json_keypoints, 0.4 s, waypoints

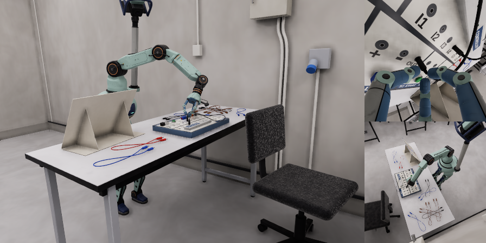R 587 56 832, 3 -66 -75, 25 -72 64, 13, tips 0 -18 147, 11 7 144, -11 6 144. Base. Camera 1603 -1238 1174, -62 75 -23, 78 63 -3
{"arm": {"points": [583.6, 135.2, 922.9, 583.0, 68.2, 822.0, 591.2, 44.5, 843.0], "thumb": [0.0, -18.0, 146.9], "index": [10.8, 7.0, 144.3], "middle": [-10.8, 5.8, 144.4]}, "base": [0.0, 0.0, 0.000]}

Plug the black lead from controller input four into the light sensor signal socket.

{"arm": {"points": [579.3, 152.5, 969.0, 578.0, 87.6, 866.3, 587.6, 59.6, 891.1], "thumb": [0.0, -17.0, 146.9], "index": [15.1, 9.0, 147.0], "middle": [-13.7, 8.2, 146.1]}, "base": [-0.2, -0.3, 0.000]}
